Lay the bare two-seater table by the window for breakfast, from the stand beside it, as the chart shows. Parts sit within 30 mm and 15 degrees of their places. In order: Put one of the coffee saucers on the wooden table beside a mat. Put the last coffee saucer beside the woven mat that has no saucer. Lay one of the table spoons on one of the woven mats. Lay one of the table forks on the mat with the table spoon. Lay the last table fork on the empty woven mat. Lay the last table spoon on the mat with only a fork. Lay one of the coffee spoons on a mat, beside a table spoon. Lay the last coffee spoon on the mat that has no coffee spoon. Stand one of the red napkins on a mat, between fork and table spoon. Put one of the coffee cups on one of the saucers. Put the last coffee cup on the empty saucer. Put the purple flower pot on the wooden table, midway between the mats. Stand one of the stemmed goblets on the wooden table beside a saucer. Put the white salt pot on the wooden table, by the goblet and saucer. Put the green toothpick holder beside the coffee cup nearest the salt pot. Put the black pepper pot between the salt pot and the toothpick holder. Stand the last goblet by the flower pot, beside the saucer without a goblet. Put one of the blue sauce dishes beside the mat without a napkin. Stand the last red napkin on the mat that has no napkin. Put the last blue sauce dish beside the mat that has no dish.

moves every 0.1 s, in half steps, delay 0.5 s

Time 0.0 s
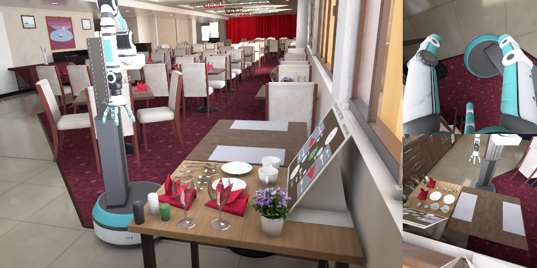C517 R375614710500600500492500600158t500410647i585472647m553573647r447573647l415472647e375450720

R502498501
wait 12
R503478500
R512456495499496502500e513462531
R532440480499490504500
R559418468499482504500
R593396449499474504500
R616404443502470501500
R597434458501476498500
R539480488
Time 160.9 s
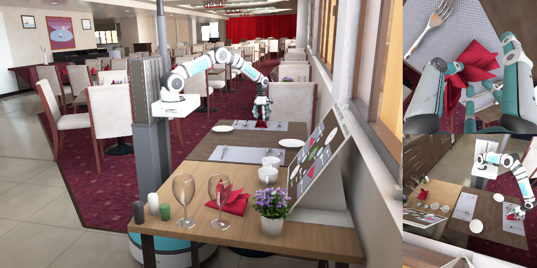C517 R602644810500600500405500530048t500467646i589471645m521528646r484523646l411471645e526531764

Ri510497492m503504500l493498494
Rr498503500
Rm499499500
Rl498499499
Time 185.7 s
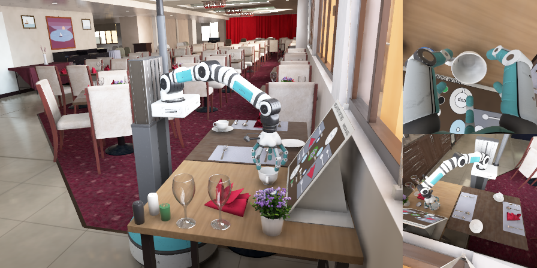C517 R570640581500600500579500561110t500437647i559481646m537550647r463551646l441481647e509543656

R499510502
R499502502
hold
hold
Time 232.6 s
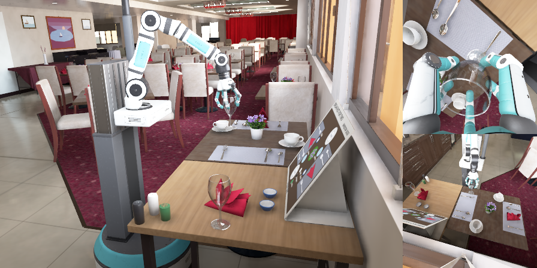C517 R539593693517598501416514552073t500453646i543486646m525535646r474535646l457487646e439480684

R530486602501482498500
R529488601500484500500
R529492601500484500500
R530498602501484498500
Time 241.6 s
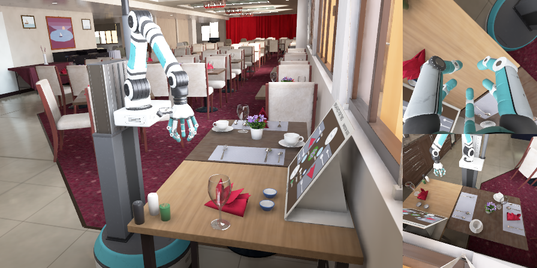C517 R476606588502600498555501584057t500463647i535489646m521530647r479529647l465488646e429481656

R456524399500530500500
R457528401500526500500
R458532403500522500500
R461538412499516502500
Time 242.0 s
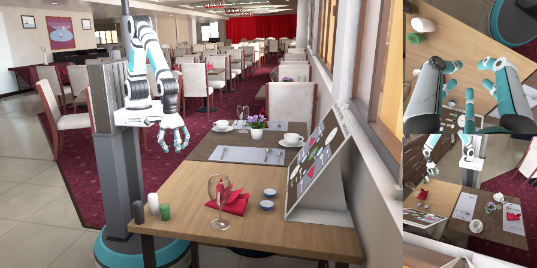C517 R466611566502600499572500569057t500463647i535489646m521530647r479529647l465488646e431488641

R465542422499512502500
R475544446
R486540470
R493522489
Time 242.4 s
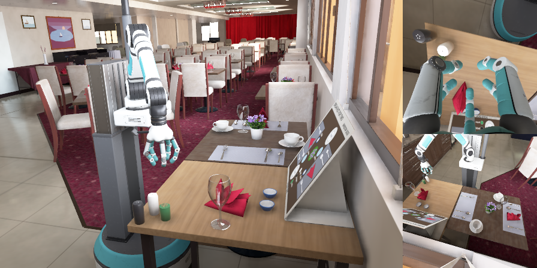C517 R457616543500600500585500552057t500463647i535489646m521530647r479529647l465488646e430498625

hold
R499498502
hold
hold
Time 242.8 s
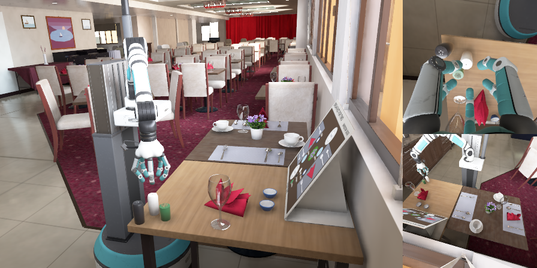C517 R449626526500600501590500544057t500463647i535489646m521530647r479529647l465488646e429512612

hold
hold
R499498504
R501498506
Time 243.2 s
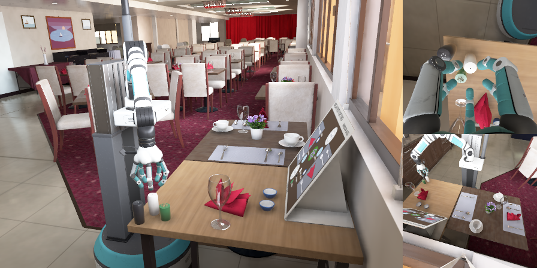C517 R449629525500600500590500544057t500463647i535489646m521530647r479529647l465488646e429514610

hold
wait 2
R499518504
R501542506
R499558504
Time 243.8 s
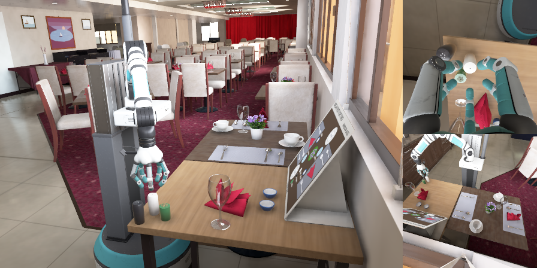C517 R449629525500600500590500544057t500463647i535489646m521530647r479529647l465488646e429514611

R499558502
R497548503498502499500
R499534504
R500516503
hold
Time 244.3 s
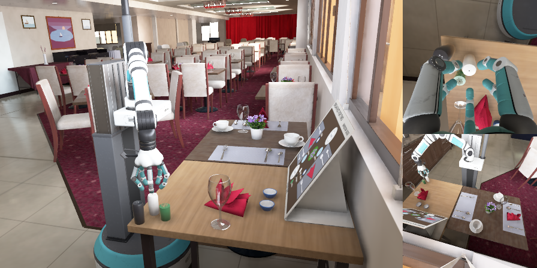C517 R449633526500600500590500544057t500463647i535489646m521530647r479529647l465488646e429516609

hold
hold
hold
Rt500504500i497501500m498497500r502497500l503501500
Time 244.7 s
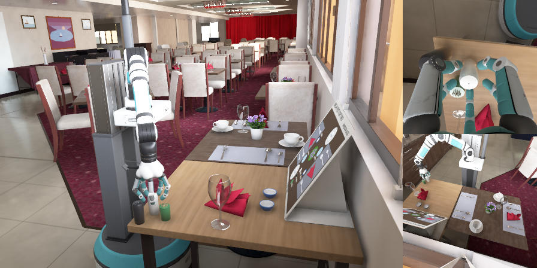C517 R449644526500600500590500543057t500463647i535489646m521530647r479529647l465488646e430521606

Rt500505500i496501500m497496500r503496500l504501500
Rt500505500i496501500m497495500r503496500
Rt500505500i496501500m497495500r503496500l504502500
Rt500505500i496501500m497495500r503496500l504502500
Rt500505500i496502500m497496500r503496500l504502500
Rt500505500i496502500m497495500r503496500l504501500
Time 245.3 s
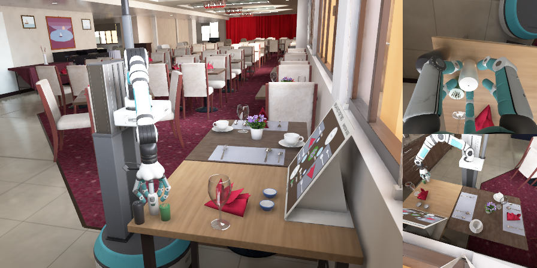C517 R449645526500600500590500543052t500466647i533489646m520528647r480528647l467489646e430522606

Rt500501500i496502500m496495500r503496500l504501500
Rt500499500i495501500m496495500r500499500l504501500
Ri495501500m499499499l501500500
Ri495501500
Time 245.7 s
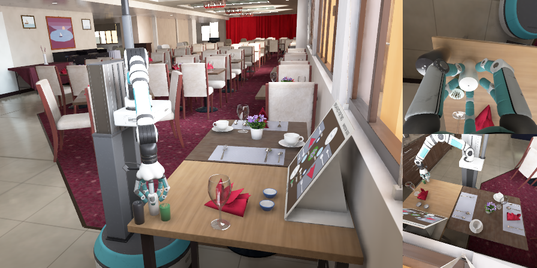C517 R449645526500600500590500543041t500472647i529491646m516522647r483523647l471491646e430522606

Rt500504498i497501498m496495497r503496498l504502498
Rt500508497i492503496m492490495r507491496l511504496
R499498502t500509496i490503494m491488494r508489494l513504494
Rr508490495l512504495
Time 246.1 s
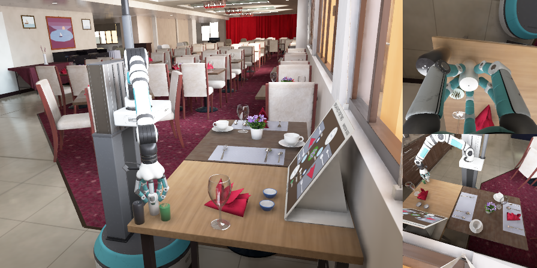C517 R449645526500600500590500543038t500471647i524492647m515520647r484522647l473491647e430522606

Ri490503495l512504495
Rt500509497
Rm491489494
Ri489504495m491488493r508490494l513504494
R499488504t500509496r508489494
R501470506l514504494
R506458521t500510496m490487493
R516458544i488504494m490487492
R527466568t500511495i487505494m489486492r509487493l516505493
R536472589i486505493m489486491
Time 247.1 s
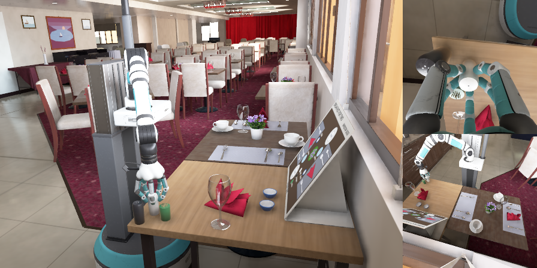C517 R449645526500600500590500543034t500473647i523492646m514518647r485520647l474491647e430522606

R540478600
R540482603
R540486603
R540490603
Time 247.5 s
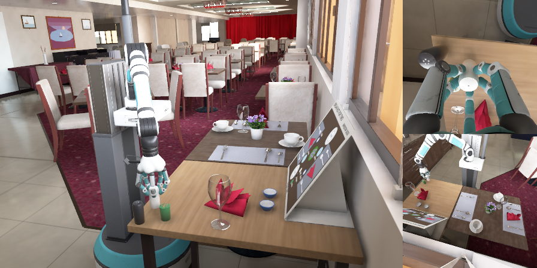C517 R452637532500600499590500543034t500473647i523492646m514518647r485520647l474491647e431512613

R542492604
R542492604
R540494603i487504494m490485491r510488492
R540494603
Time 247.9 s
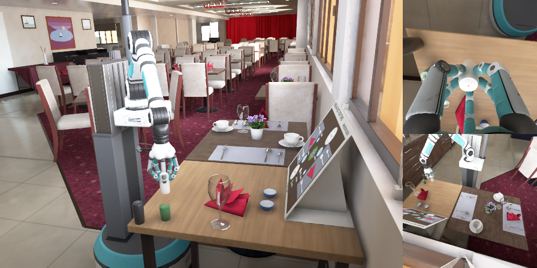C517 R460634553500600499590500543034t500473647i523493646m514518647r485520647l474491647e434500625

R540494603
R540494603
R541496601
R541496601
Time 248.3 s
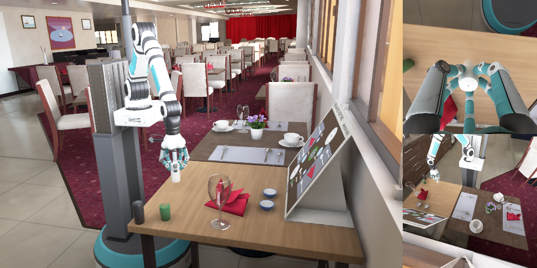C517 R470632575500600499590500543034t500473647i523493646m513518647r485520647l474491647e438493636

R540496603
R540494603
R541494601
R541496601
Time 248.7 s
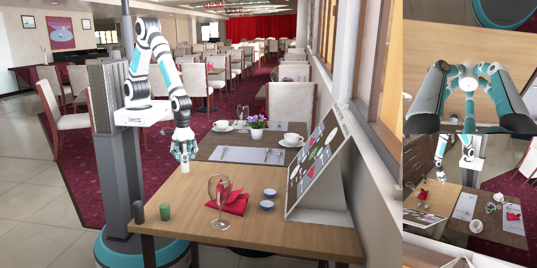C517 R478632595500600499590501543034t500473647i523492646m514518647r485520646l474491647e440489645

R540496600
R540494600m488486491r508488494
R541494601
R541496601
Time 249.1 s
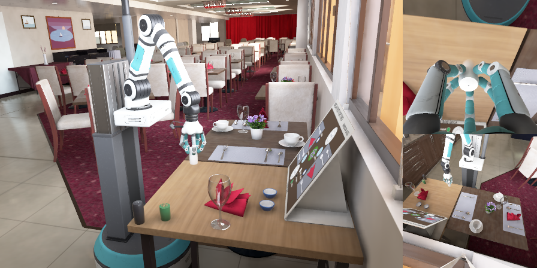C517 R487631617500600499590501543034t500473647i523492646m514518647r485520646l474491647e442485656

R541496601
R541494601
R541494601i488504494r509487493
R541496601
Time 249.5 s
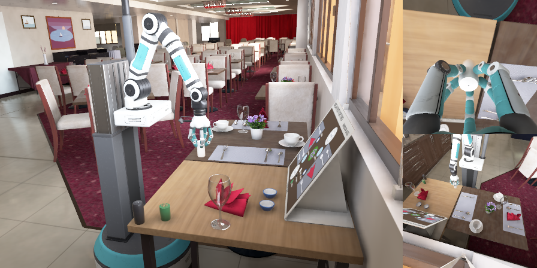C517 R498630642500600499590501543034t500473647i523492646m514518647r485520646l474491647e446484667

R543496599
R543494599
R543494599
R541496601
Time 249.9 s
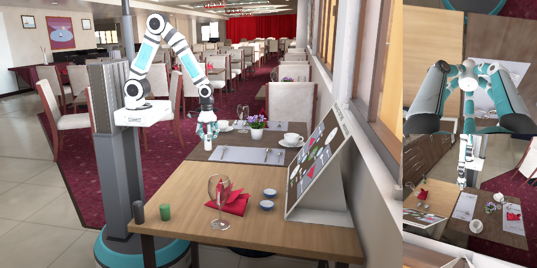C517 R506630661500600499590501543034t500473647i523492646m514518647r485520647l474491647e448484674

R541496601m489485490l516505492
R543494599
R543496599
R543498599
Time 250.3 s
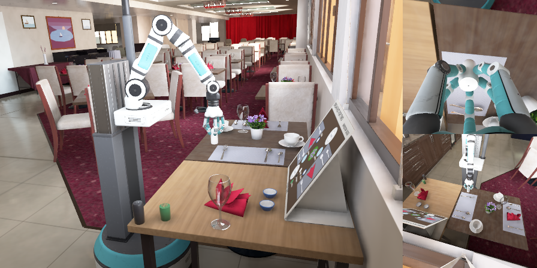C517 R515629683500600499590501543034t500473647i523492646m514518647r485520647l474491647e453486683

R541500601
R541502601
R540506600
R540512597
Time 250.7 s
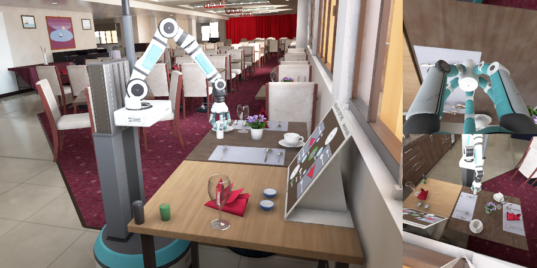C517 R525629708500600499590500543034t500473647i523492646m514518647r485520647l474491647e460491694

R538520593
R533528583
R525536564
R516544541
